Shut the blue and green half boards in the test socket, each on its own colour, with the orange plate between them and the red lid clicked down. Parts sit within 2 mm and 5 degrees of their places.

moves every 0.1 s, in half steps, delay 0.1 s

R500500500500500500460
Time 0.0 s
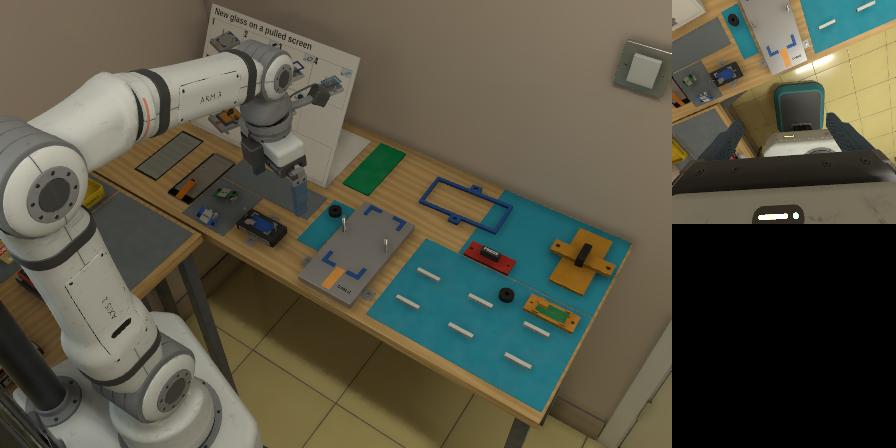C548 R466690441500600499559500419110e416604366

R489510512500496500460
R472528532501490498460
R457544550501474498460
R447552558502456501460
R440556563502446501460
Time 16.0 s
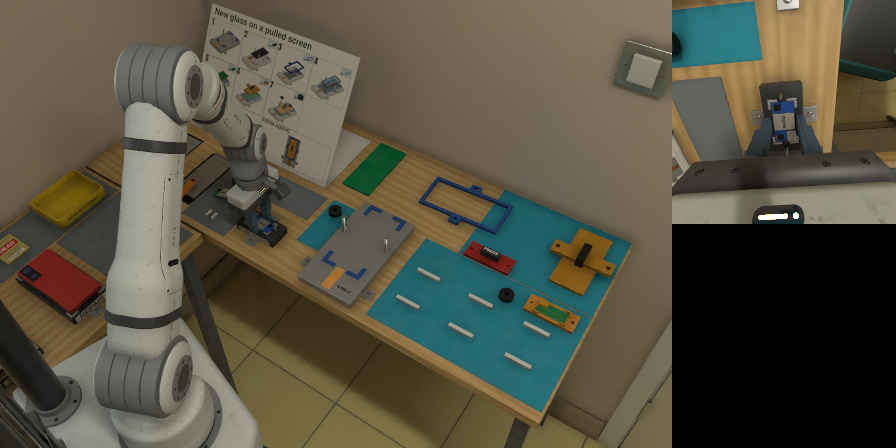C548 R446762487500600500441500419036e433627432

hold
R500468497500500500511
R505436496
R529422486
R557430475
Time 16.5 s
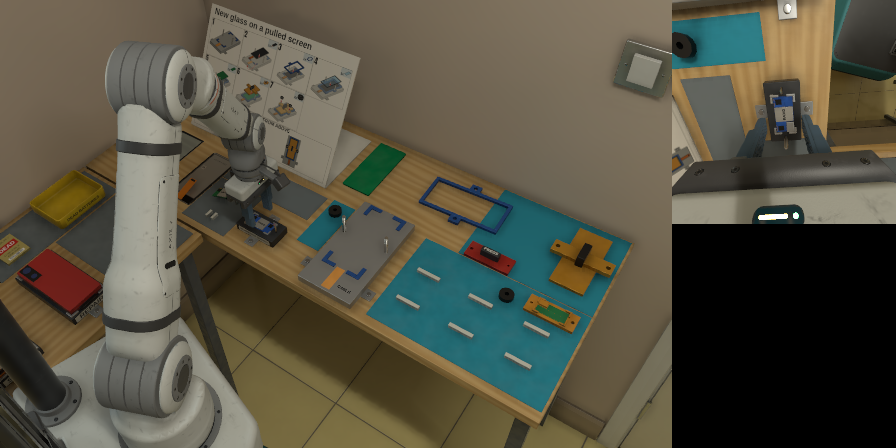C548 R447753486500600500441500419047e432624428

R582452465
R596474458
R602490457
R603498455
R603500455
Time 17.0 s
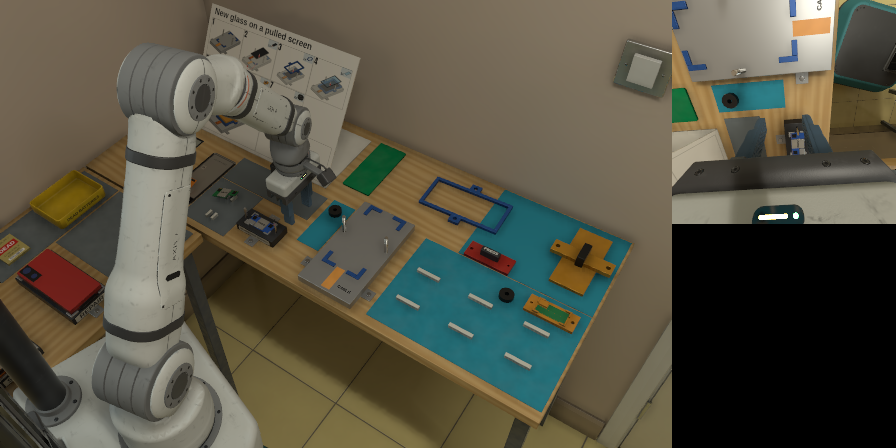C548 R473744475499600500441500419047e443619416

R603500455
R603500455
R603500455
R603498458
R602500457
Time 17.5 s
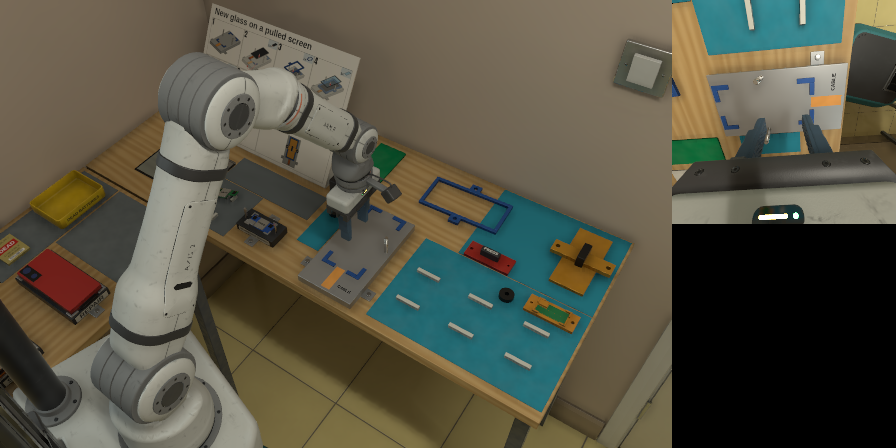C548 R501744463499600500441500419047e456621411

R601500454
R603500455
R603500455
R602498457
R602498457
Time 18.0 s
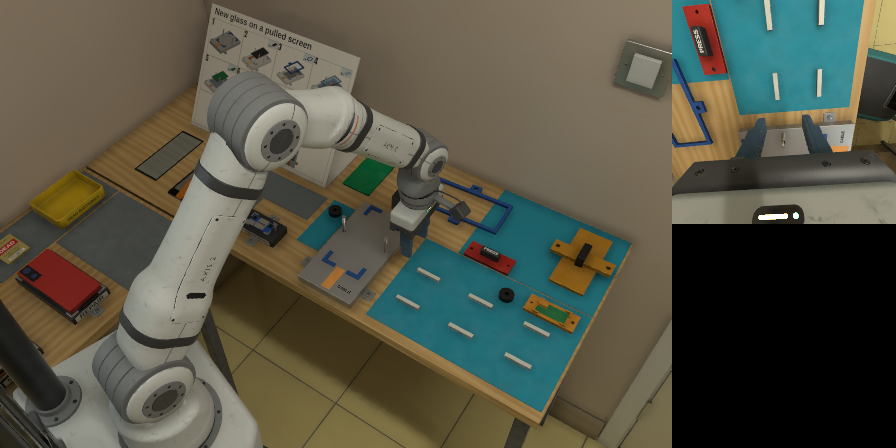C548 R529744451499600500441500419047e470627407

R602500457500500497500
R603500455
R601498454
R600498456
R602500457
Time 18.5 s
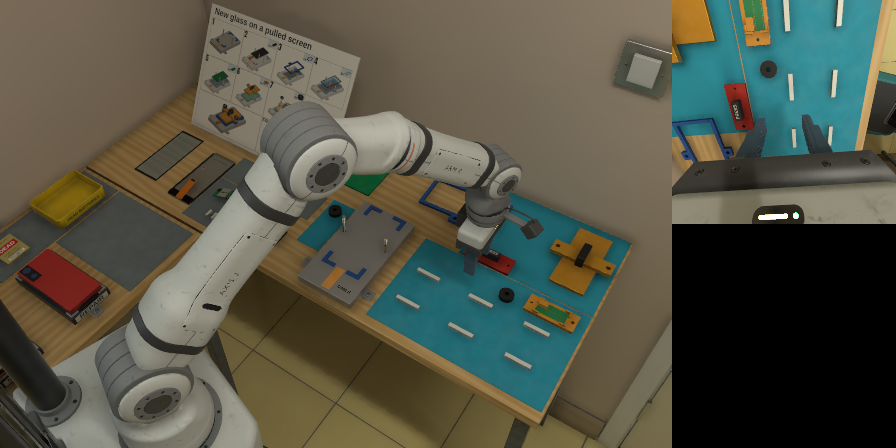C548 R554744440500600500441500419047e482634404

R602502457
R600506456
R596518458
R588530462
R563542474
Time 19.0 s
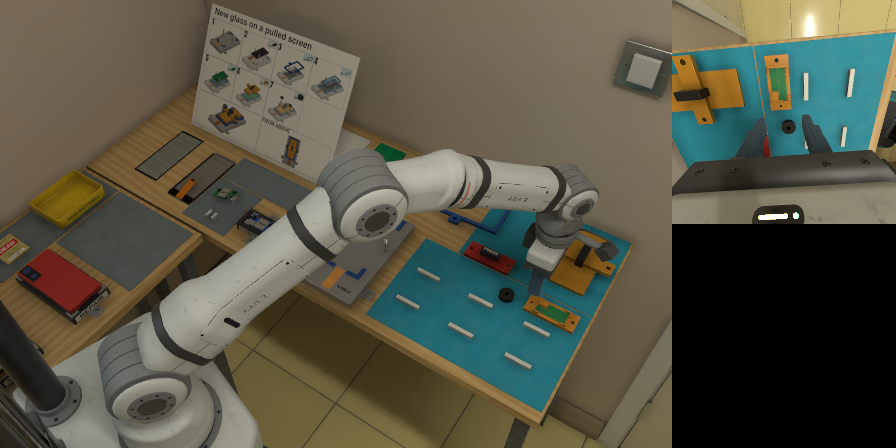C548 R581746429500600500441500419047e498650400

R534544487
R511528495
hold
hold
hold
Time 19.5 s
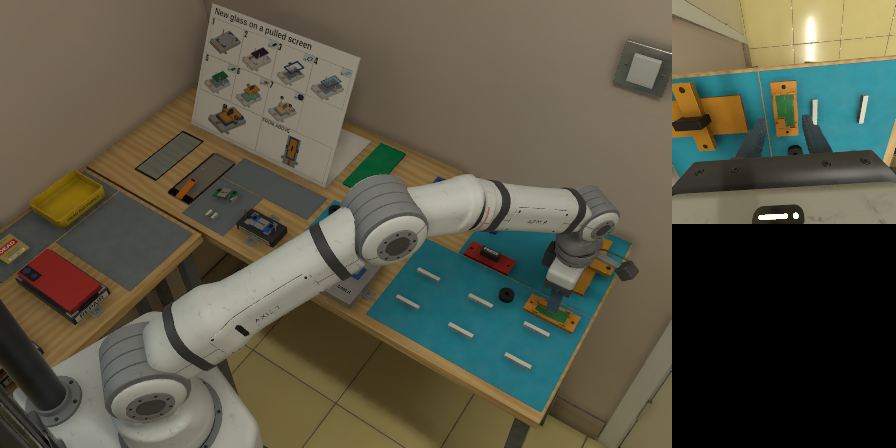C548 R587754426500600500441500419047e505661398

hold
hold
R498514499
R496530499
R496542499
R497542500500502500500
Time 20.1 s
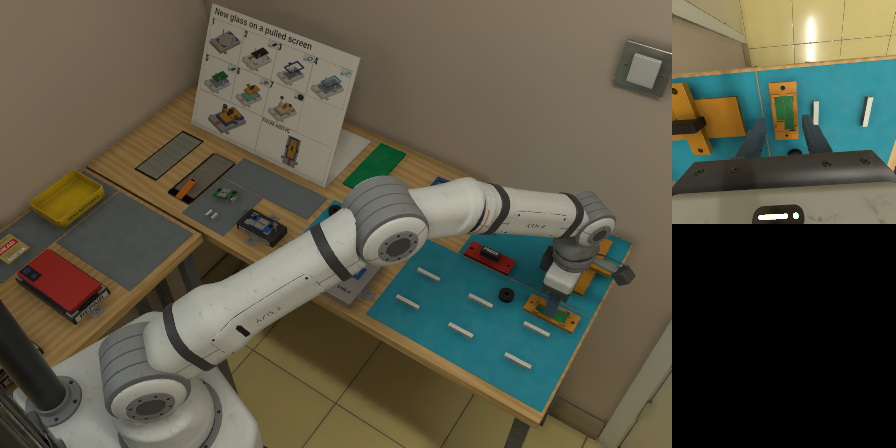C548 R587759426500600500441500419047e505663399

R498536499
R500528500
R500518500
R500510500
hold
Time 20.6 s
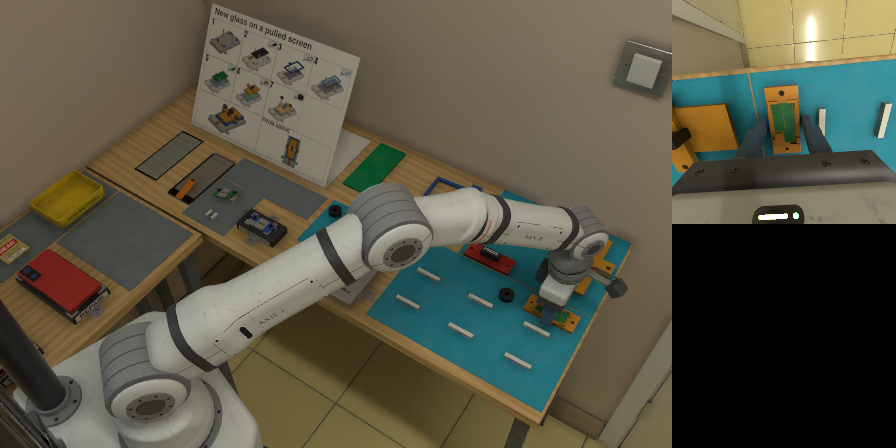C548 R587766426500600500440500420047e507666399

hold
R500500500
hold
R498500499500500500486
hold
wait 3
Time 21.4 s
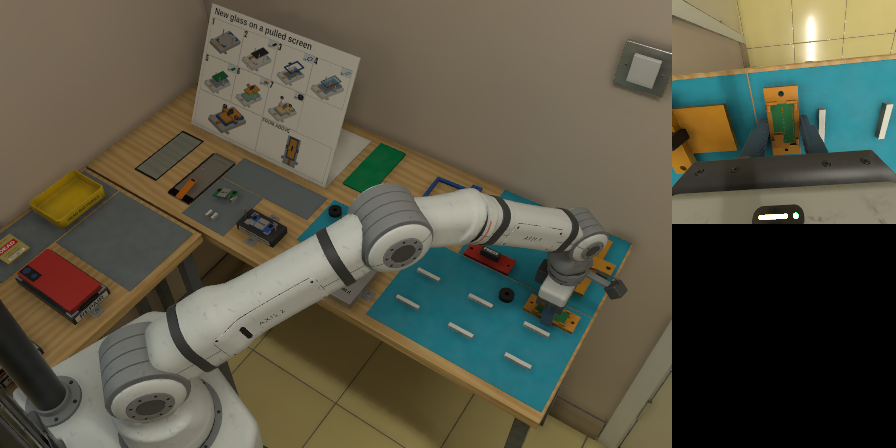C548 R587766426500600500440500420040e507666399

hold
R500494500500500500493
R500468500
R496436502500498500500
R477412508500492500500
R456408517500482500500
